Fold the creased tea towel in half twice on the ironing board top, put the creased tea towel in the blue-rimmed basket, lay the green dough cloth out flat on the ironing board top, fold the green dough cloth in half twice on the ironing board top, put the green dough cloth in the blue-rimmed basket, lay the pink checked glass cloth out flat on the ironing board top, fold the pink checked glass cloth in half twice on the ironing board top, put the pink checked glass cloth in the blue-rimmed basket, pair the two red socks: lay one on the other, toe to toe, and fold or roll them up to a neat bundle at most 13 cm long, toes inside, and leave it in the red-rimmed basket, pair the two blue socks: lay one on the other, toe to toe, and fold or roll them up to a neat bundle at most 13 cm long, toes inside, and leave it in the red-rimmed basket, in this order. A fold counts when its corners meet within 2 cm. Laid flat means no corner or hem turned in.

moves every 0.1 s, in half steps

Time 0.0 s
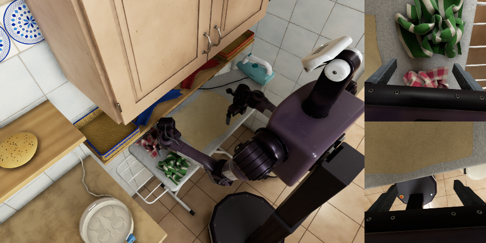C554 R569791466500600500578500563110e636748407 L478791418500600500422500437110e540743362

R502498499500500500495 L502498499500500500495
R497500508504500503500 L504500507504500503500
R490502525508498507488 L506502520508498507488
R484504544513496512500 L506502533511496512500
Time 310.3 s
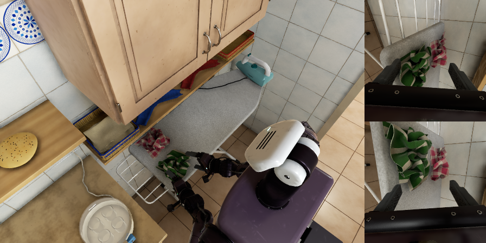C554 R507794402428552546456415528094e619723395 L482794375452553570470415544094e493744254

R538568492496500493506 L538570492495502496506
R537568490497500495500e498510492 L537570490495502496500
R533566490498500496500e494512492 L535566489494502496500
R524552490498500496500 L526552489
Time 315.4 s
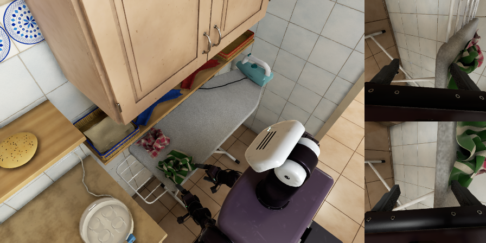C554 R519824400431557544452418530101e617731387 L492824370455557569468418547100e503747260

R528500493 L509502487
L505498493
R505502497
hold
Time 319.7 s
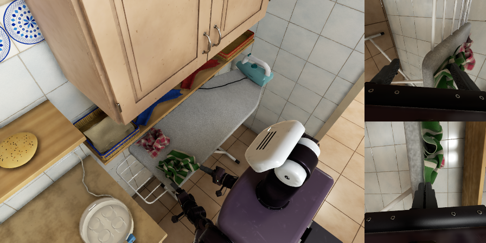C554 R518813402416510554491401505001e610740374 L485817370455557568468418548100e498746256

L488516508
L489518510
L489518510
L493514508
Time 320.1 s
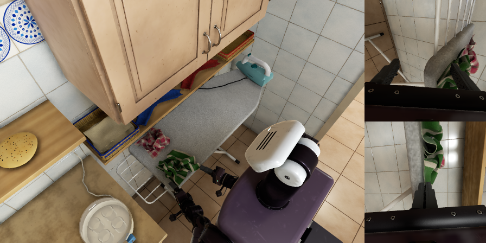C554 R519813402416510554491401505001e610740374 L483822372455557568468418548100e498746260

L499508507
L508504512
L517502516
L514504511
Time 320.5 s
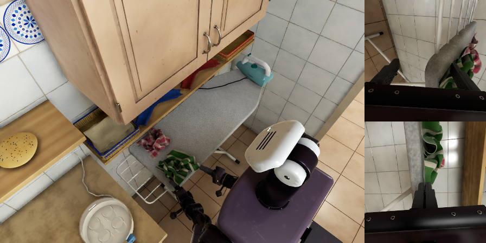C554 R518813402416510554491401505001e610740374 L484823376455557569468418548100e500747263

L505506502
hold
hold
R499498498
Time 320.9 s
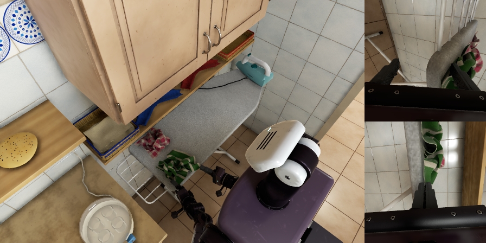C554 R519813402416510554491401505001e610740374 L485824376455557569468418547100e501747264

hold
R509496500
R517494503
R524492503
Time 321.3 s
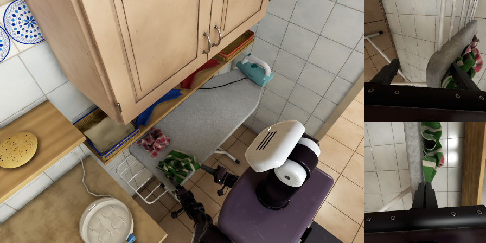C554 R521812403416510554491401505001e611739375 L485824376455557569468418547100e501747264

R527492504
R528494511
R525496514
R523496515
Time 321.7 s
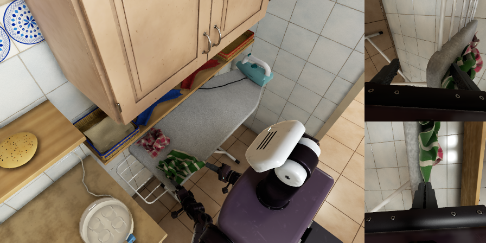C554 R527811406416510554491401506001e615737376 L485824376455557569468418547100e501747264

R522498516500502500500
R522498518
R522498518500502500500
R522498518
